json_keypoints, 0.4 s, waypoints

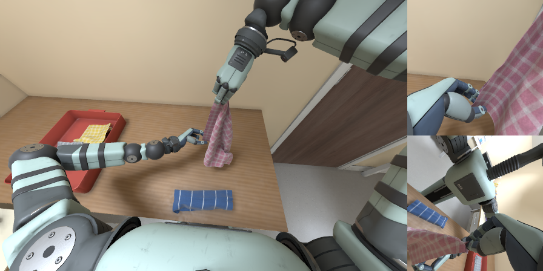R 398 -16 403, 8 28 -96, -93 37 3, 0, tips 8 31 105, 16 37 104, 4 42 105, -8 36 47. L 435 28 158, -4 -94 -34, -100 5 0, 10, tips 13 -28 105, 20 -52 106, 5 -51 106, -8 -34 55. Base. Head 5 55. Camera 126 7 637, 57 5 -82, 9 -100 0
{"right": {"points": [387.8, -50.2, 518.1, 406.9, -20.1, 403.0, 388.3, -12.7, 403.7], "thumb": [7.8, 31.4, 104.6], "index": [16.3, 37.3, 103.7], "middle": [3.7, 41.7, 105.4], "ring": [-8.4, 36.1, 46.5]}, "left": {"points": [440.1, 140.3, 198.8, 419.7, 28.3, 157.8, 450.0, 26.9, 157.8], "thumb": [12.9, -28.5, 104.6], "index": [19.9, -51.8, 105.9], "middle": [5.4, -50.9, 105.6], "ring": [-8.4, -34.0, 55.3]}, "base": [0.0, 0.0, 0.000], "head": [0.088, 0.961]}

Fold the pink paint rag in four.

{"right": {"points": [387.8, -50.2, 518.1, 407.0, -20.0, 403.1, 388.4, -12.6, 403.7], "thumb": [15.0, 54.4, 95.1], "index": [16.3, 29.3, 100.1], "middle": [4.3, 30.9, 99.4], "ring": [-8.4, 36.2, 46.5]}, "left": {"points": [441.6, 139.3, 199.7, 426.4, 27.1, 158.7, 446.4, 26.1, 158.7], "thumb": [12.9, -34.5, 104.6], "index": [19.9, -42.9, 105.7], "middle": [5.4, -42.0, 105.5], "ring": [-7.9, -34.0, 55.4]}}
